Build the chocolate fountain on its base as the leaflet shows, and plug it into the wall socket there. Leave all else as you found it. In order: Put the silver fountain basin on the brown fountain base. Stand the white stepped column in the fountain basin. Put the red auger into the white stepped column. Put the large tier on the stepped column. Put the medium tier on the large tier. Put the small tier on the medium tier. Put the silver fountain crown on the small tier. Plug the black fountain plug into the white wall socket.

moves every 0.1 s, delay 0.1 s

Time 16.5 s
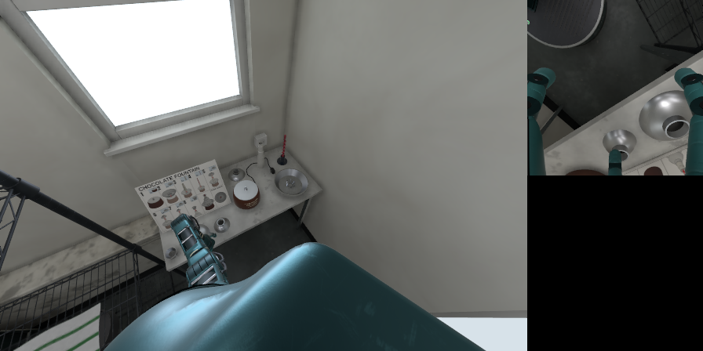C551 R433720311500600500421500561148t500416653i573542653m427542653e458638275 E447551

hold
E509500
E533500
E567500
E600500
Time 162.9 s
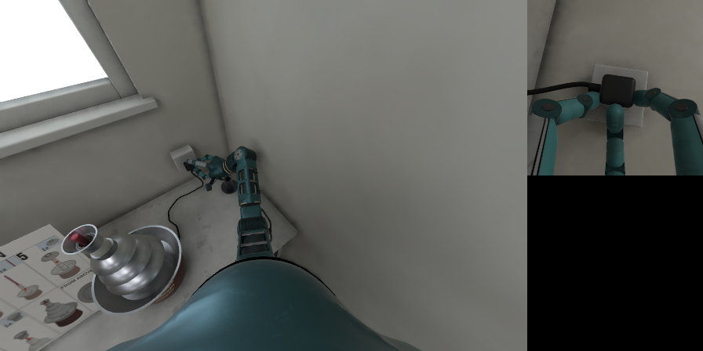C551 R426635378407509535506408540028t500473652i527515653m508495632e489630301 E500551

R497499502i459483475
Ri459483475m497502505
Ri459483475
Ri459483474
Ri459483474
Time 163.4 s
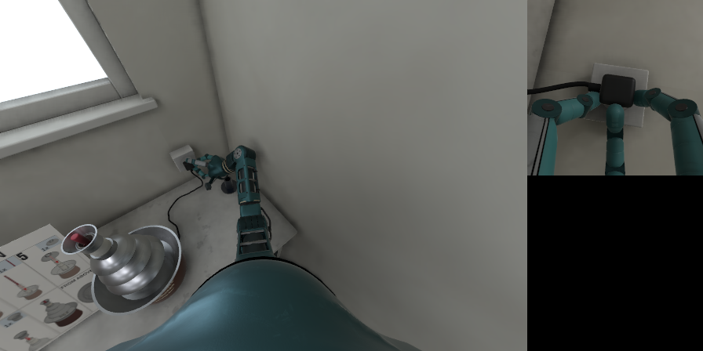C551 R426635379407509535506409540028t500473652i527515653m509495632e489629302 E500551

Ri459483474m497502504
R497499502i458483474
R496499503500501501500i458483474
R495499505i459483474
R493499506500502500500i458483474m497502504
R491499507500503500500t500526488i458483474m498502504
R491499507500504501500i459483475m498502504
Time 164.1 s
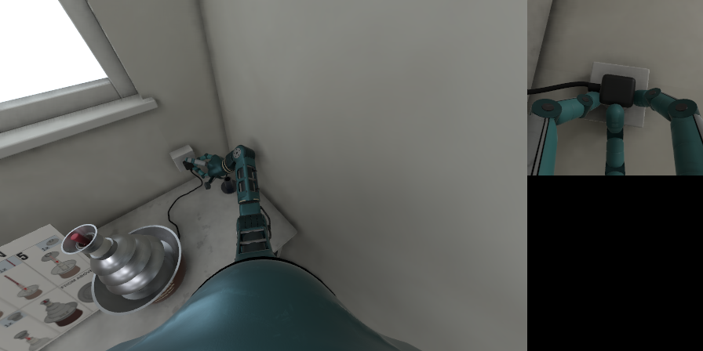C551 R425635380407509536506409540028t500473652i527515653m508495632e488628303 E500551

R489499509501504501500i458483474m498503505
R487499510501505500500i458483474m498503505
R485499511500505500500t500530484m494504508
R485499511500504500500
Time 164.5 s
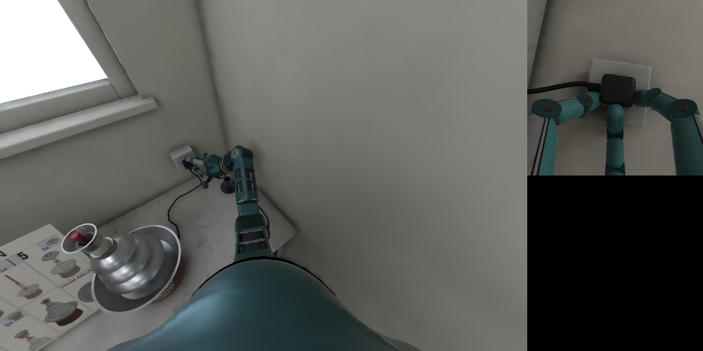C551 R423635382409509539508409540028t500473652i527515653m508495632e487629303 E500551

R486499511t500531483i460477473m495503508
R485499511500504500500t500533481i458476470m497502506
Rt500534480i456475468m499501505
Rt500535480i456475467
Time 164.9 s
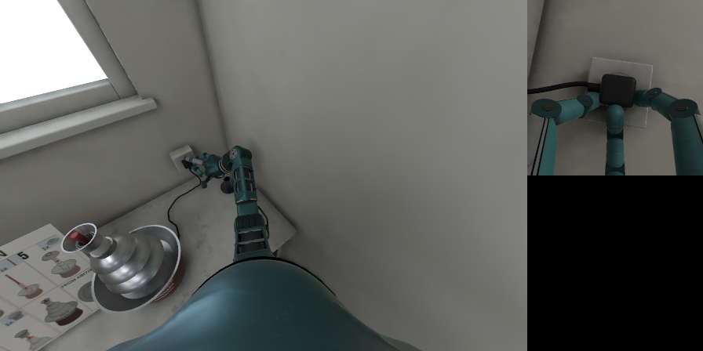C551 R422636383409509540509409540028t500473652i527515652m508495631e486628304 E500551

hold
hold
R486498510
R487498509500503500500
R489499507
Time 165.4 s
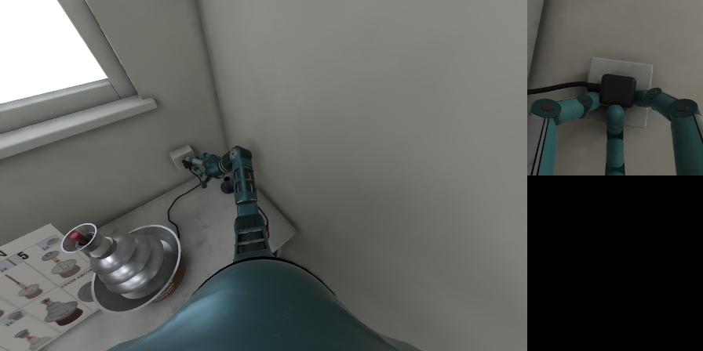C551 R422635383409509541509409540028t500473652i527515652m508495631e486629303 E500551

R491499504500502500500
R494498501500501500500
R496498498
R498499496500500500500m500500504
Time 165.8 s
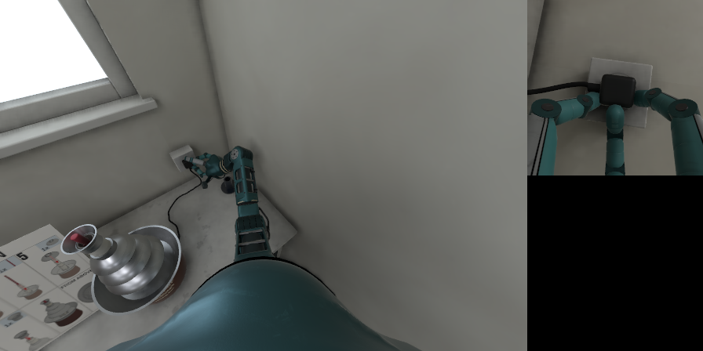C551 R424635381409509540509409540028t500473652i526515652m508495632e487629302 E500551

R500499494
R501498493
R501499493500499499500
R502499494t500534481i457475469m498501504
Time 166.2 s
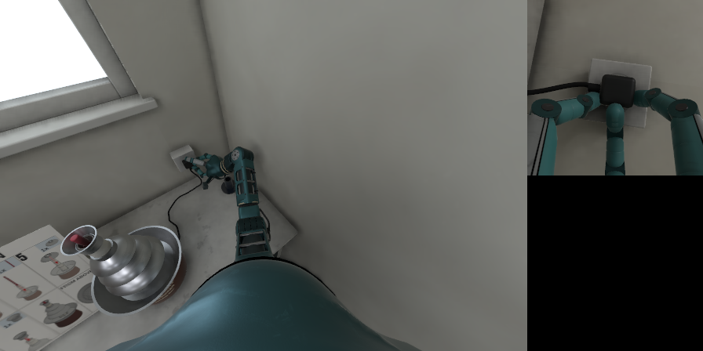C551 R425635380409508540509409540029t500473652i526515652m509495632e489630300 E500551

hold
R501499494t500533482i459476471m496502505
Rt500532483
Rt500531484i460477473m495503506
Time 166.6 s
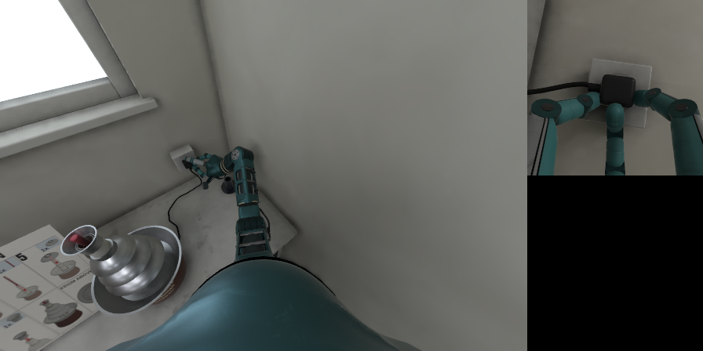C551 R424635380409509540509409539029t500473652i527515653m509495632e489630300 E500551

hold
R500499495t500530484i461477474m494503506
R499499497500500500500i462477474
R497499499
R496499501i461477474
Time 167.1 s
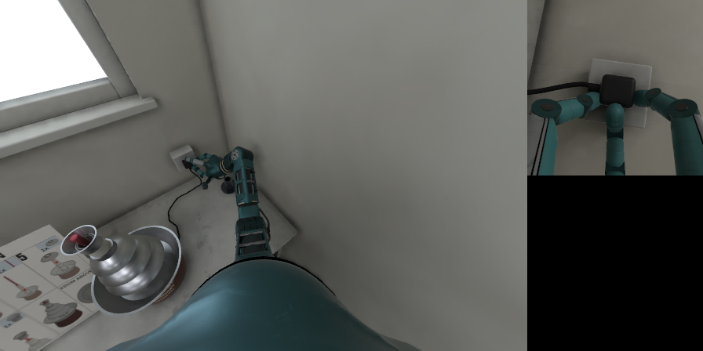C551 R424635381409508540509408539029t500473652i527515653m509495632e488630301 E500551

R495499502t500524489i469481482m496502505
R495499502t500508497i488493496m499501502
Rt500499500i500500501m499500500
R496499501500501500500t500499500i501500500m498501501
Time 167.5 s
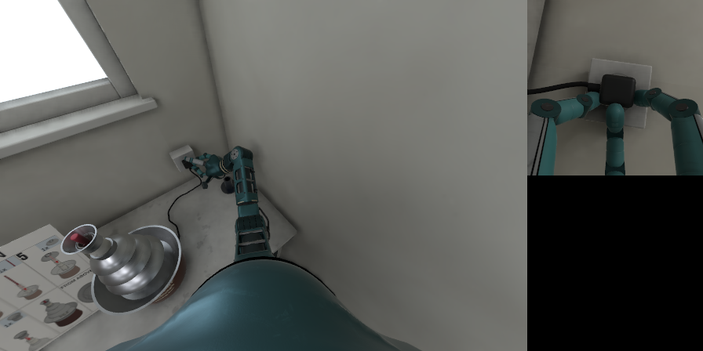C551 R423635381409509540508409539030t500472652i527516653m510494631e487629302 E500551

R496499500t500499500i501501500m497502502
R497500498t500499500i502501500
R499499496t500495500i504503500m483510512
R501499492t500490500i507504499m463521519
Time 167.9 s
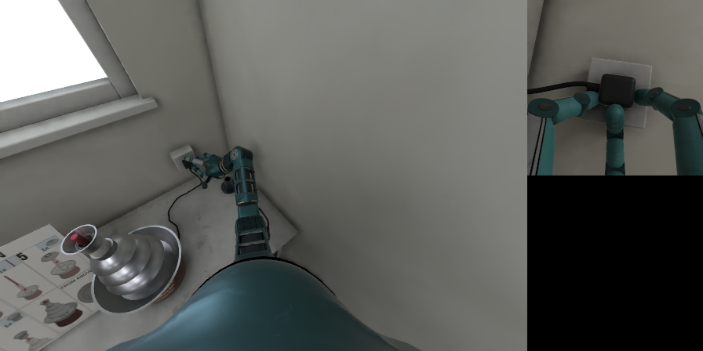C551 R424635381409509541509408539032t500470652i529517653m509495631e488629301 E500551

R504499489t500488500m452528521
R506500484t500489501i501501500m464521514
R508500480499500500500t500490501i498499500m484509505
R510498480t500501500i497498500m495503502
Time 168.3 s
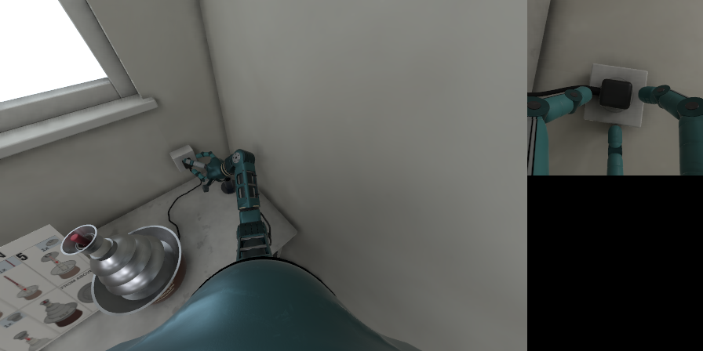C551 R426635377409509541509408539063t500458652i534520652m466520652e489632298 E500551

R511498478t500506500m503498500
R511495476m504498500
R511492473
R509491474
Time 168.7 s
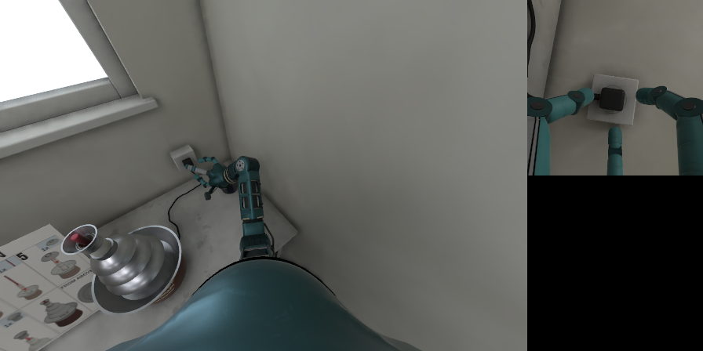C551 R431633367409509541509408539058t500463652i532518652m467519653e491637291 E500551

R507493478
R505495485
R503497491
R501499496
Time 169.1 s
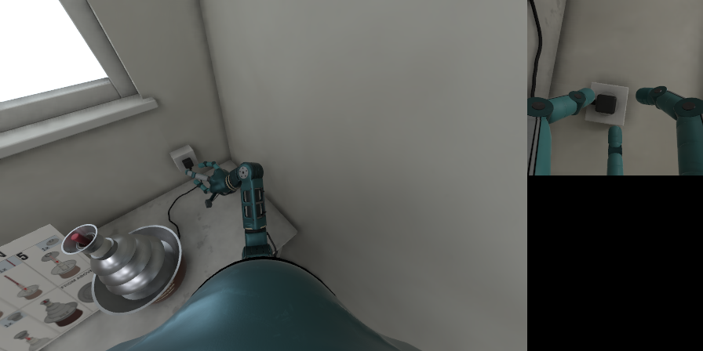C551 R433630359409509541509408539057t500463652i532518652m468518653e493641285 E500551

hold
R500499500
hold
hold
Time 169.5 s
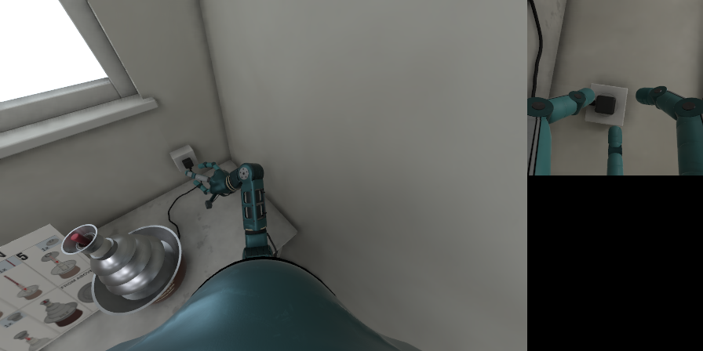C551 R434630358409509541509409539057t500463652i532518652m468518653e493641284 E500551

hold
hold
hold
hold
